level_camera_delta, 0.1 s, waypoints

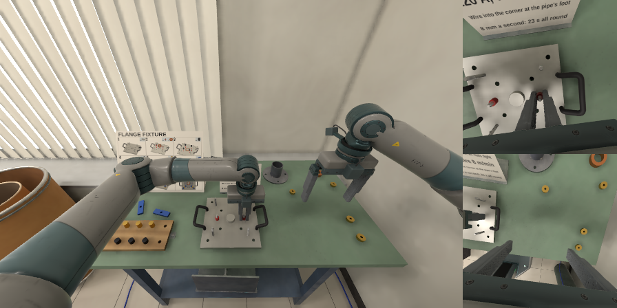R 305 404 324, 0 100 0, 100 0 0, 128. L 50 577 363, 0 100 0, 100 0 1, 14. Base. Head 0 35. Camera 756, 0 58 81, 100 0 0

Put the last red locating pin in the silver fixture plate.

R500500500500500500500 L500506500500501501486 B500500500 E501500
